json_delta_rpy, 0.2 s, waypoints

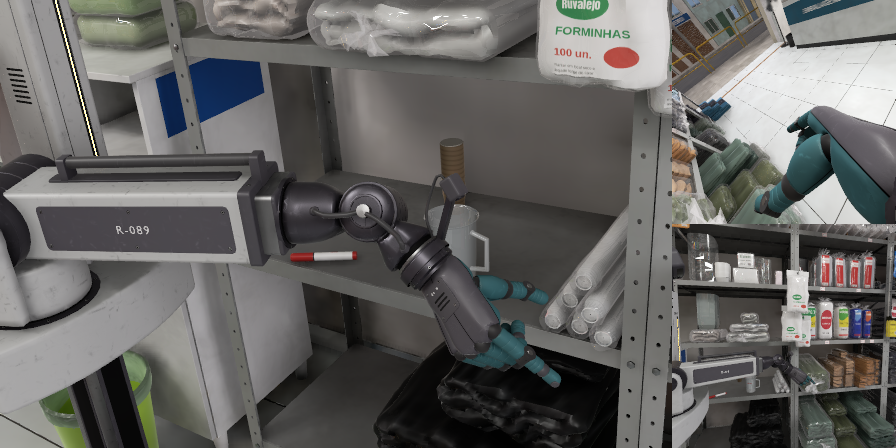R 697 190 889, 65 56 -52, 49 -83 -29, 65, tips 15 -10 122, 16 103 119, 6 37 90, -9 33 85, -20 35 78. Camera 978 -491 1400, -56 70 -44, 81 58 -11

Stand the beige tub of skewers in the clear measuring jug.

{"arm": {"position": {"x": -0.1, "y": 0.3, "z": -0.1}, "rotation": {"roll": 0.1, "pitch": 0.0, "yaw": 0.0}, "thumb": {"thumb_x": -0.2, "thumb_y": 0.2, "thumb_z": 0.1}, "index": {"index_x": -0.1, "index_y": 0.1, "index_z": 0.4}, "middle": {"middle_x": 0.5, "middle_y": -0.7, "middle_z": -2.9}, "ring": {"ring_x": 0.0, "ring_y": -1.0, "ring_z": -7.0}, "little": {"little_x": 1.3, "little_y": -2.7, "little_z": -5.7}}}
